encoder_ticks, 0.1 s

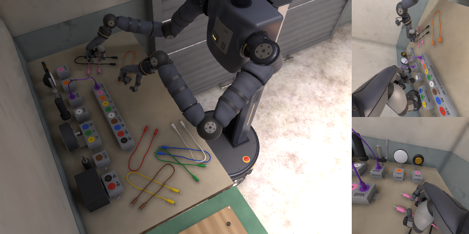R joints 18 26 15 87 41 -72 10, 592 -395 50, 12 42 -90, 96 -28 0, 11, tips 17 29 106, 17 66 108, 6 43 74, -10 41 66, -21 39 60. L joints 61 20 -60 112 37 -78 -9, 545 -23 213, 54 17 -82, -29 96 0, 11, tips 17 -28 107, 18 -65 108, 6 -43 74, -10 -40 66, -21 -39 60. Torso joints 757. Base. Camera 736 825 1214, -25 -51 -82, -90 44 0
2257,2340,2216,3039,2511,1223,2166,11,17,29,106,17,66,108,6,43,74,-10,41,66,-21,39,60,2744,2276,1362,3318,2474,1155,1940,11,17,-28,107,18,-65,108,6,-43,74,-10,-40,66,-21,-39,60,757,0,0,2048

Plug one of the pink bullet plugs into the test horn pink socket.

2249,2320,2208,3027,2494,1253,2168,11,17,29,107,17,66,108,6,43,74,-10,40,65,-21,39,60,2744,2276,1362,3318,2474,1155,1940,11,17,-28,107,17,-65,108,6,-44,74,-10,-40,66,-21,-39,60,757,0,0,2048
